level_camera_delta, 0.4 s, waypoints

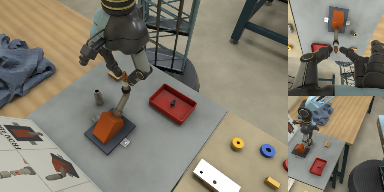R -44 377 346, -1 100 1, -81 -1 59, 20, tips 0 -22 175, 30 110 168, 0 21 178, -30 110 169. Camera 564, 1 80 59, 100 -1 0

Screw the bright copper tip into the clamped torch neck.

R501500500500404499501t500499500i500514489m500500501r500514489
